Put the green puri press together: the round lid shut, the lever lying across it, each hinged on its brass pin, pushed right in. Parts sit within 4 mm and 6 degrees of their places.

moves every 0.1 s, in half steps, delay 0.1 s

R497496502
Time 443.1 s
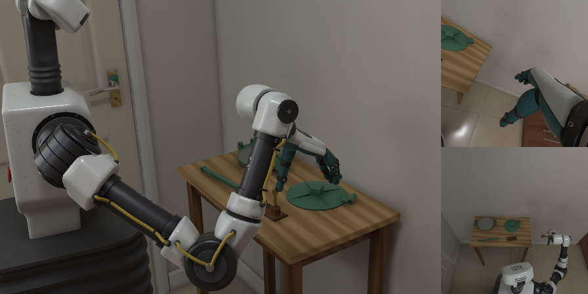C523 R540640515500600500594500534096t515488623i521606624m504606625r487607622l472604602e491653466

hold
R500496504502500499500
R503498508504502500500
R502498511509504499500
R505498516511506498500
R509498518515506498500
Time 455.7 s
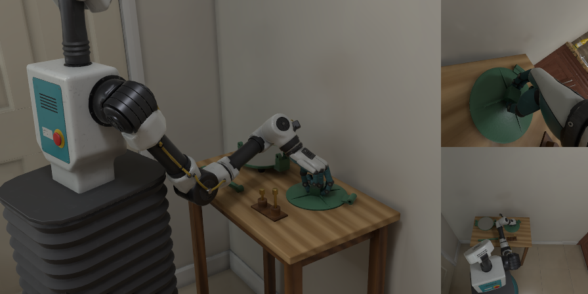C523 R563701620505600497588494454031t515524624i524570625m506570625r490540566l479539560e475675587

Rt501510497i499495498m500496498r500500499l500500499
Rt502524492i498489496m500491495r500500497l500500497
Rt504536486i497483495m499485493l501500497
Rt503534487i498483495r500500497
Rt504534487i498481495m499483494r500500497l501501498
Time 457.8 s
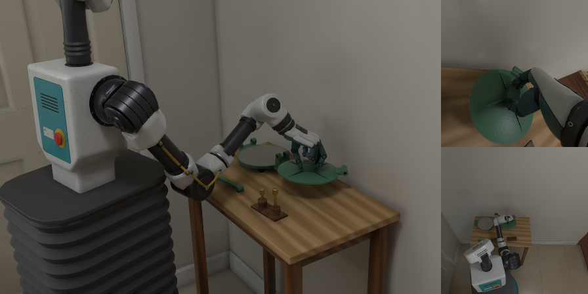C523 R558684630507600499599493490028t515525624i524568625m506568625r490543556l478542551e472674592

R479464534502462499500
R479466534502462499500
R478468533501462497500
R479470534501462497500
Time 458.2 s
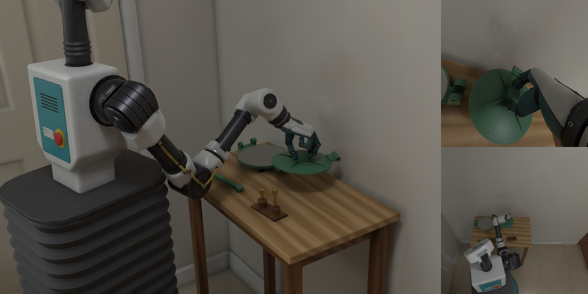C523 R554679638507600501598493518028t515525624i524568625m506568625r490543556l478542551e471674594

R481472533502464499500
R479472534502462499500
R478472533501462497500
R478472533501462497500
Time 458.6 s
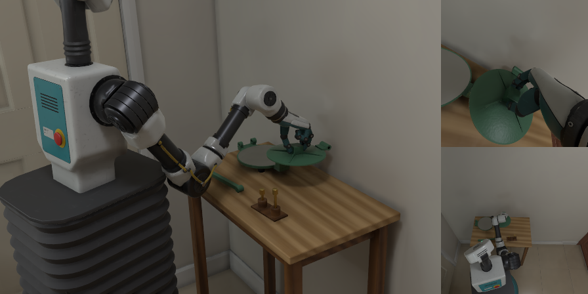C523 R550676645507600503589492544028t515525624i524568625m506568625r490543556l478542551e470673596

R481476533502462499500
R481476533502462499500
R480478532502464499500
R478478533502464499500
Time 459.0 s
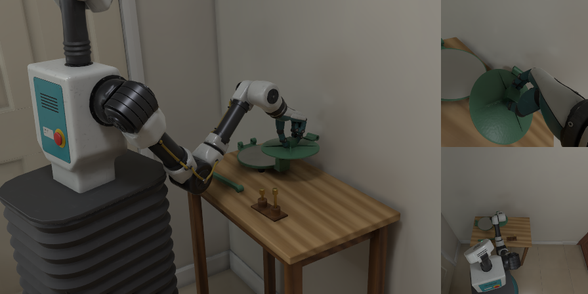C523 R547674652506600505574492567028t515525624i524568625m506568625r490543556l478542551e471672597

R478480533502462499500
R481482533502462499500
R481482533502462499500
R478484533502462499500
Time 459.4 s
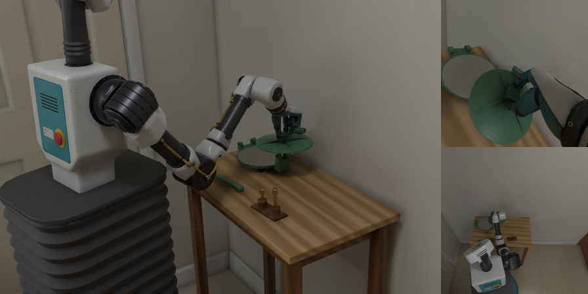C523 R543672659505600507552491585028t515525624i524568625m506568625r490543556l478542551e474669599

R478486533502462499500
R479486534503464498500
R481486533502464499500
R480488532502462499500
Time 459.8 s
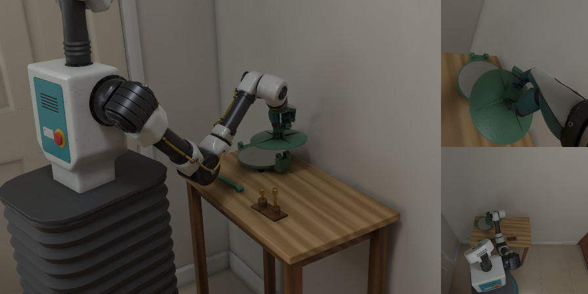C523 R539672667503600509527491596028t515525624i524568625m506568625r490543556l478542551e477667600

R480488532502462499500t505535486
R480492532502464499500
R481492533502464499500
R479494534502462499500
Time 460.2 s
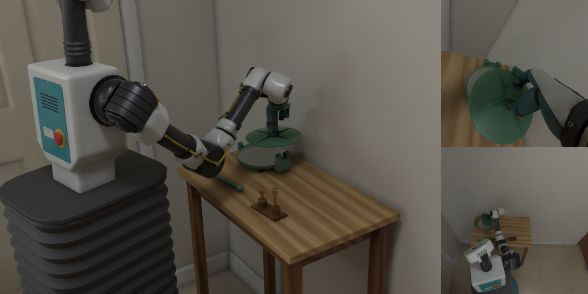C523 R535673674501600509500491600028t515525624i524568625m506568625r490543556l478542551e480662603

R479496534502462499500
R478500533502462499500
R480500532502464499500
R480500532503464498500
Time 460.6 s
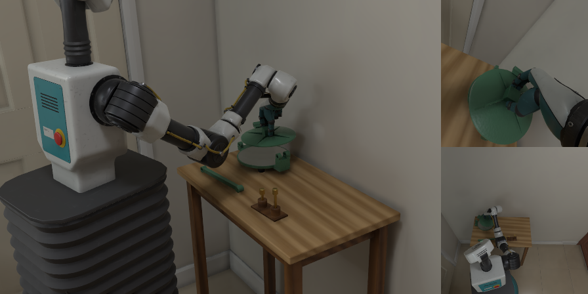C523 R532675681499600509472491596028t516525624i524568625m506568625r490543556l478542551e483657607

R482502528503468498500
R484508524502472499500
R488516515502482496500
R492524505504492495500
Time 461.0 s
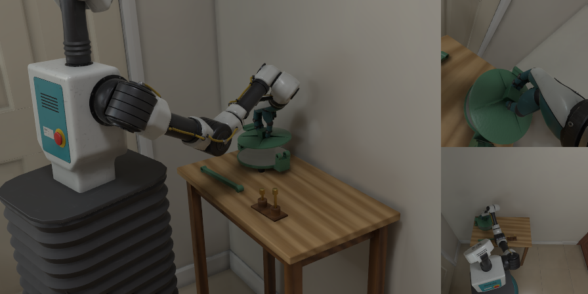C523 R529679687498599510451490587028t516525624i524568625m506568625r490543556l478542551e486650611

R493528500502498496500
R494522499502500496500
R497508499
hold
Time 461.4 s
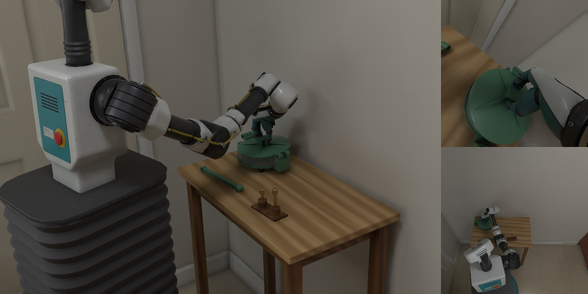C523 R528687687501599511449491586028t516525624i524568625m506568625r490543556l478542551e484652610

hold
R496484498
hold
hold
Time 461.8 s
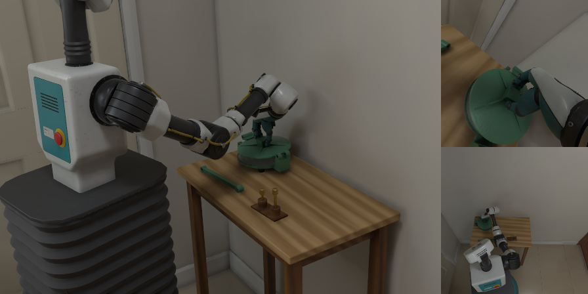C523 R528687687501599512450491586028t516525624i524568625m506568625r490543556l478542551e484652610

R496490498504498500500
R496494498507498500500
R496496498507498500500
R494496499
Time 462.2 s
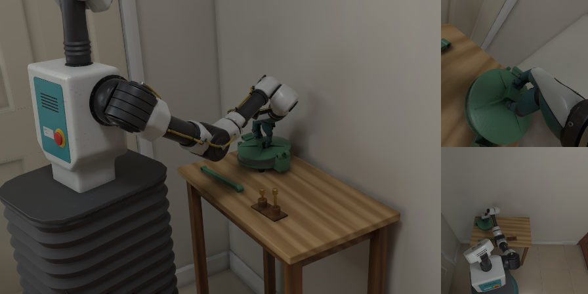C523 R528688687501599514449488585028t516525624i524568625m506568625r490543556l478542551e484653609

R493494497
R490494495t502535486i498483495
R488492496
R491492496499500503500
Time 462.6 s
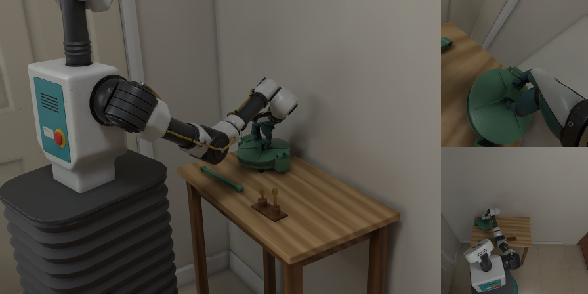C523 R527690687501599515448487585028t516525624i524568625m506568625r490543556l478542551e484655608

R496496500497500507500
R501502502495500510500
R504506502496500509500
R503506501497500507500
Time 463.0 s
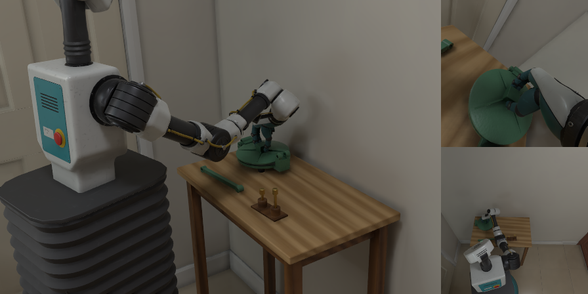C523 R527692687496599513449487585028t516525624i524568626m506568625r490543556l478542551e485653609

R500502500
R497496499
R496494498
hold
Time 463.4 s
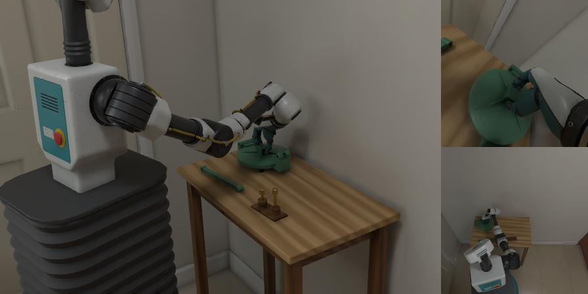C523 R528695687494599512450487585028t515525624i524568625m506568625r490543556l478542551e487650610

hold
R497488499
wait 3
R496486498
hold
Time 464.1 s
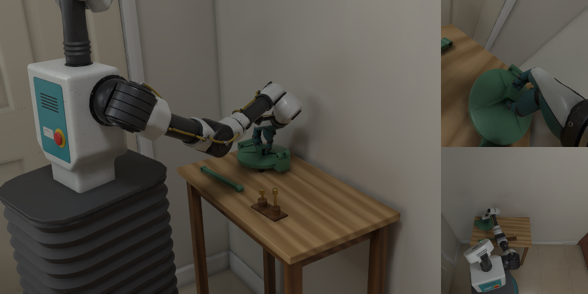C523 R528695687494599511450487585028t515525624i524568625m506568625r490543556l478542551e487650610

hold
hold
R497496499500500500500t502527491i499487496m499488495
Rt500510498i500495499m500496499
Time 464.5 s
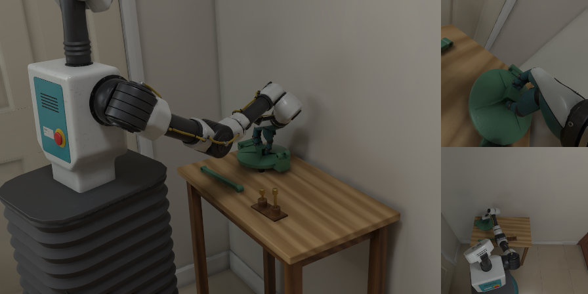C523 R528695687494599511450487585028t515525624i524568625m506568625r490543556l478542551e487651609

Rt500499500i500501500m500501500
Rt500497500i499503500m500503500
Rt500496500i499505500m500505500
Rt500492500i500509500m500509500r500498504l501499504
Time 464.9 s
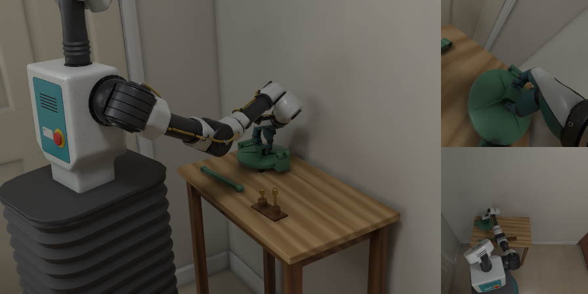C523 R528694687494599512450487585034t515522625i524570626m506570625r490543556l478542551e487650610

Rt500494500i500506500m500505500r500499504l500499503
Rt500497500i500502500r500498507l501498506
Rt500501500r500500504l500499503
Rr500500503
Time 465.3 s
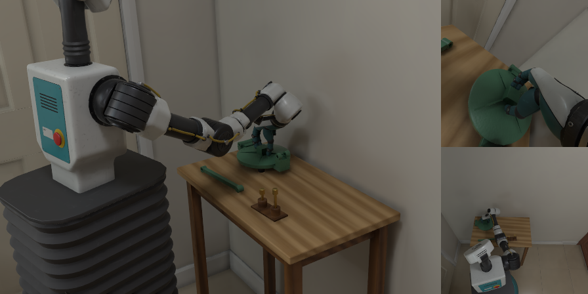C523 R528694687494599511450487585046t515516625i524577626m506577625r490541562l478540556e487650610

Rr500500502l500500502
Rr500500502
hold
R497494499r500500502l501500501
R497480499r500499501l501500501
R496466498r500499501
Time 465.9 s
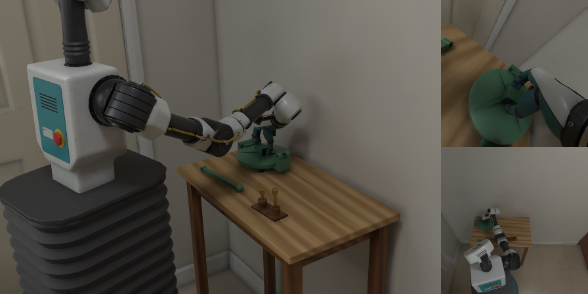C523 R528694687493599511450487585044t515517625i523576626m506577625r490541565l479539558e487650610

R484454489l500500501
R472454477
R463460471
R461470468
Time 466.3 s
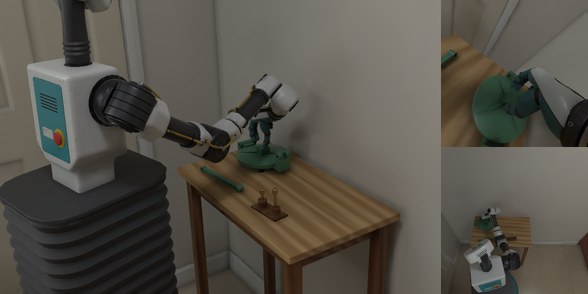C523 R524686684494599512450487585044t515517625i523576626m506577625r490540566l479539559e485654608

R467480473
R477486482
R486492490
hold
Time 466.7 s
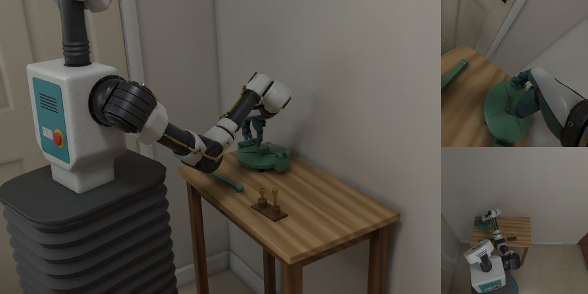C523 R519682679494599512450487585044t515517625i523576626m506577625r490540566l479539560e480660606

hold
hold
B500500502
B499499509
B498498520
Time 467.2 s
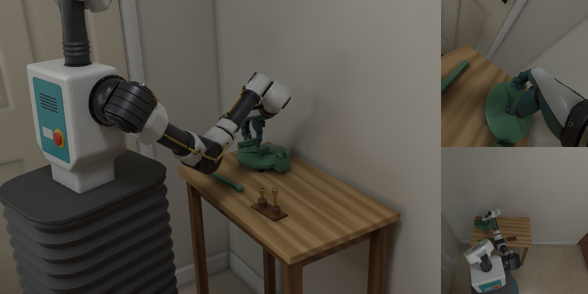C523 R518682679493599511449487585044t515517625i523576626m506577625r490540566l479539560e479661606

B497497530
B496496539
B495496548
B494495556
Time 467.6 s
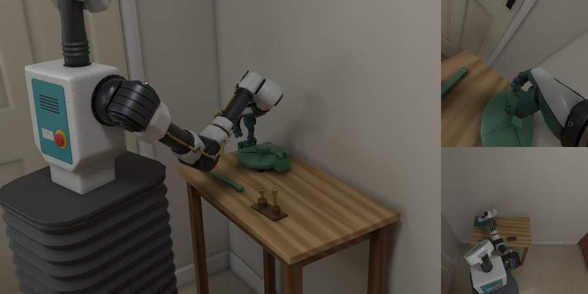C523 R510682686493599511442487581044t515517625i523576626m506577625r490540566l479539560e477661610

B494494564
B493493569
B493493573
B493493576
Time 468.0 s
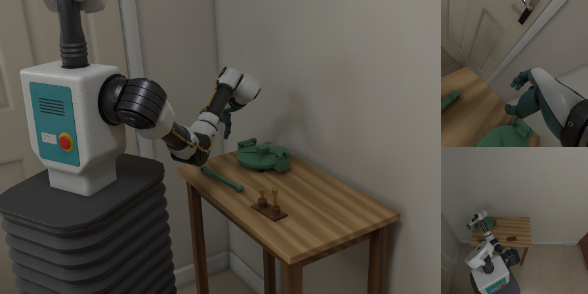C523 R488682700491599509428487568044t515517625i523576626m506577625r490540566l479539560e470661619

B492492579
B492492578
B493493578
B493493574
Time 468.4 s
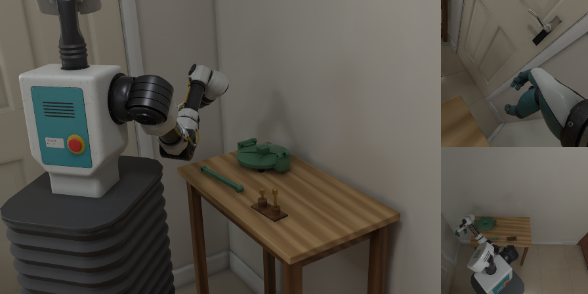C523 R457682711489599506414487549044t515517625i523576626m506577625r490540566l479539560e460661628

B493493570
B494494566
B494494561
B494495554
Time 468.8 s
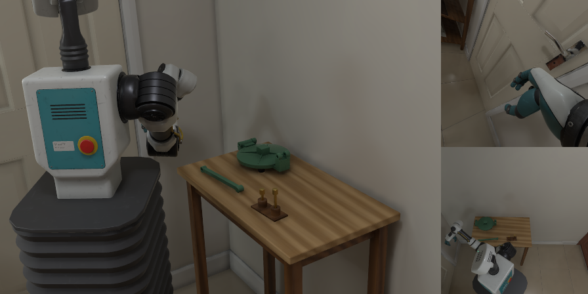C523 R428682715488599504405487529044t515517625i523576626m506577625r490540566l479539560e448661634

B496496544
B497497536
B497498526
B498498515
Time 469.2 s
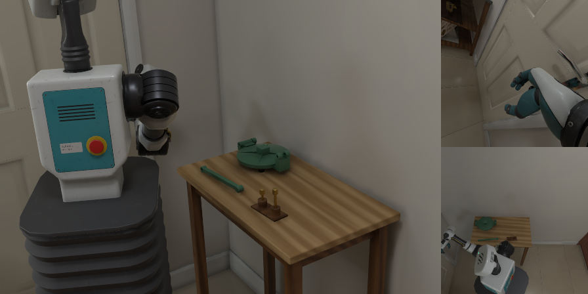C523 R409682713487599502402487515044t515517625i523576626m506577625r490540566l479539560e440661637

hold
hold
hold
hold
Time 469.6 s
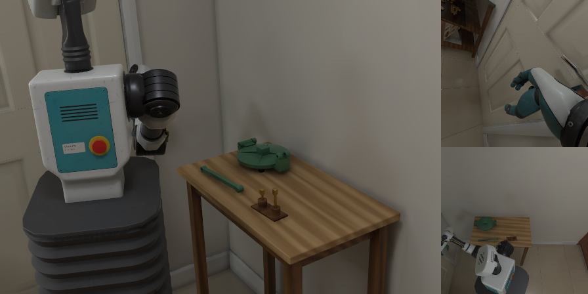C523 R406682713487599502402487513044t515517625i523576626m506577625r490540566l479539560e439661637

R502498496t500502500i500498500m500499500
R516502488503498501500t500505500i500494500m500495500
R537508479505494504500t500505500
R558516469506492506500t500505500i500495500m500495500
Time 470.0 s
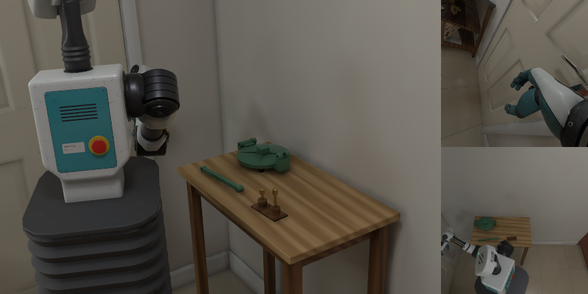C523 R407683712487599502402487512041t515519625i523574626m506575625r490540566l479539560e440662636

R574520461508490505500t500503499i500498499m500499499
R583522451509488506500t500510498i500494499m500495499r500500498l500500498
R585520447509486506500t500503500i500498500m500499500r500500499l501500500
R586518442507484503500t500507499i500496500m500496500r500500498l500500498
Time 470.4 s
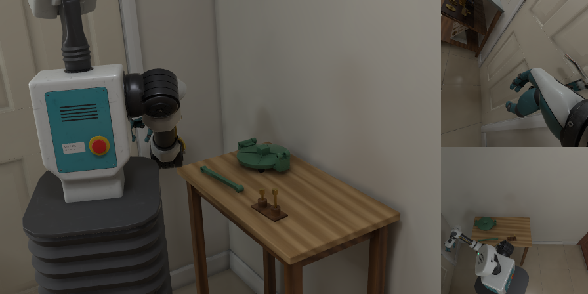C523 R422687705482598507402482504029t516525624i523568625m506570624r490540566l479539559e454671630

R585514440507484500500t499496501i500503501m500501501r500500501l500500501
R584510438506482499500i500503500
R583508437503480498500
R582504435501478494500t500498500
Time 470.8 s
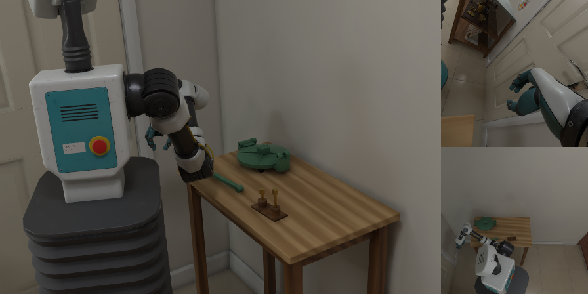C523 R441691692481598511402481492027t515526624i523568626m506569625r490540565l478539559e476675619

R583502432500478493500
R580498431499476491500
R580496431498476489500
R578496432497474488500
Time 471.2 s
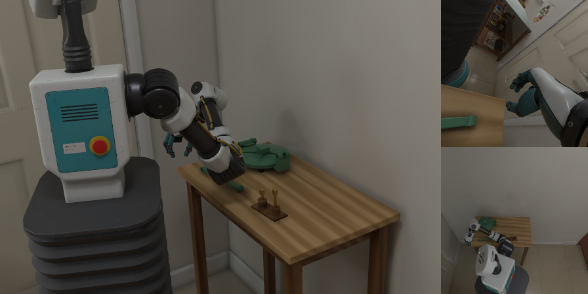C523 R458692679484598509404486475030t515525624i524569625m506569625r490540566l478539559e498671609

R578496432497474488500
R578494432495472489500
R576494434494472487500
R572496438494474487500
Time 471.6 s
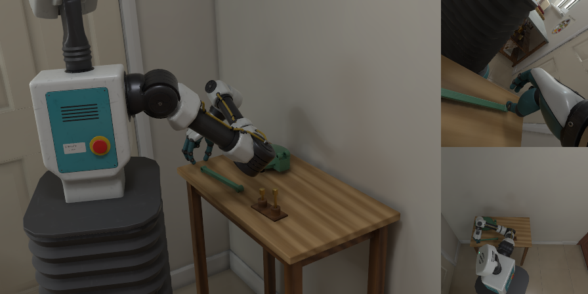C523 R476691664491599505410494457030t515525624i524569625m506569625r490540566l478539559e518659600

R562496445495476489500
R546496460495482492500
R530496472496488493500
R515496486498494497500
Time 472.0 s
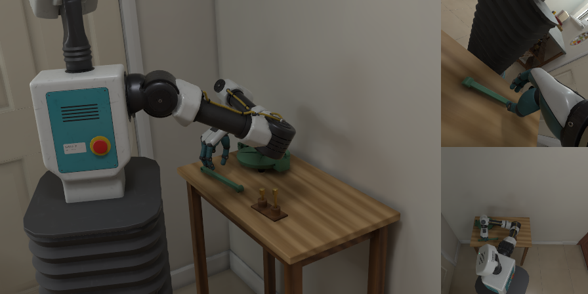C523 R490691653498600501418499443030t515525624i524569625m506569625r490540566l478539559e530645594

hold
hold
R497498499
R497500499
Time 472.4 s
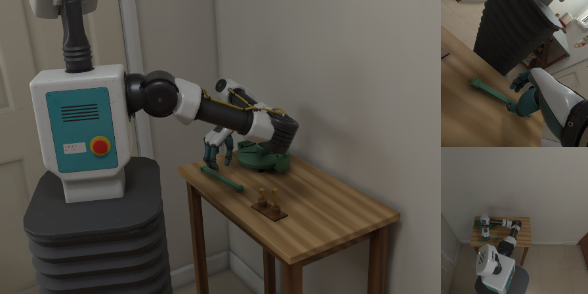C523 R492691651500600500420500440030t515525624i524569625m506569625r490540566l478539559e531642593

R497514499
R498530501
R497536499
R497534499
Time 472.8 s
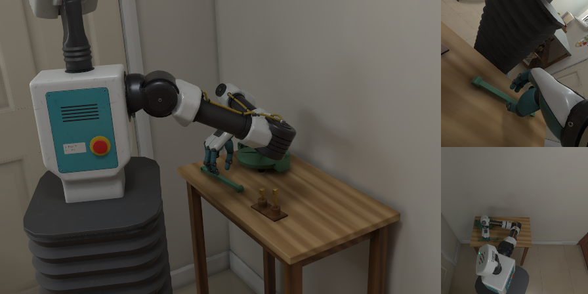C523 R492695651500600500420500441030t515525624i524569625m506569625r490540566l478539559e529646593

R497532499499498498500
R497526499
R497514499
hold
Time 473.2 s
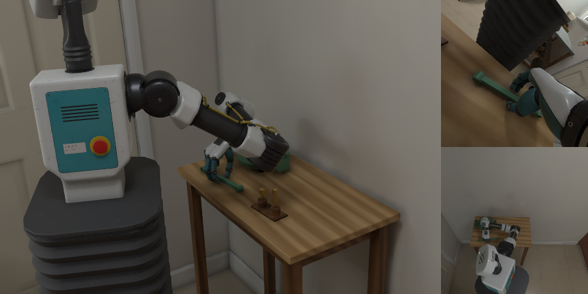C523 R491702651500600499420500440030t515525624i524569625m506569625r490540566l478539559e524654592

hold
Rt500505500i500496500m500495500
hold
Ri500495500m500495500
Rt500504500i500495500m500495500
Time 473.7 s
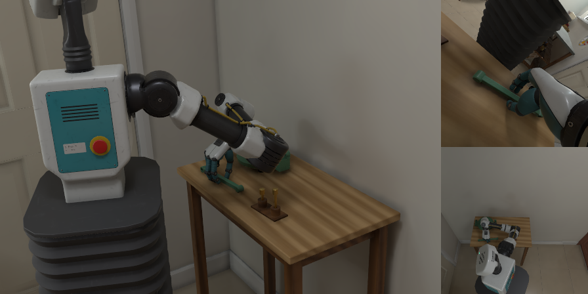C523 R491702651500600500420500440023t515528624i524566625m506566625r490540566l478539559e524655592

Ri500495500m500495500
Rt500503500i500495500m500495500
Rt500504500i500495500m500494500
Rt500504500i500495500m500494500
